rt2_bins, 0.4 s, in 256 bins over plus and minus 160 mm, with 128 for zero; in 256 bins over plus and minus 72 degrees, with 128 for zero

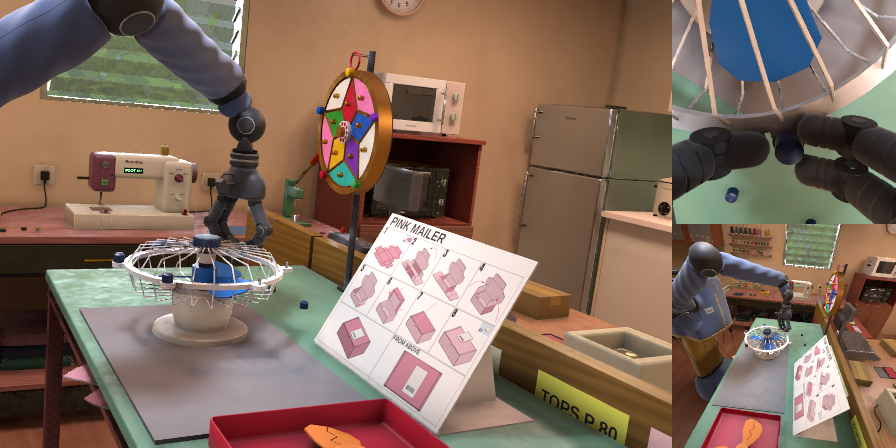R 757 48 1005, 0 -1 -100, -73 68 0, 17, tips 0 -21 159, 15 18 160, -15 19 160. Base. Camera 639 -1498 1333, 20 97 -16, 98 -19 10

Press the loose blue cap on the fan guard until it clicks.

0 128 128 130 128 128 128 224 128 128 128 128 128 128 128 128 128 128 128 128
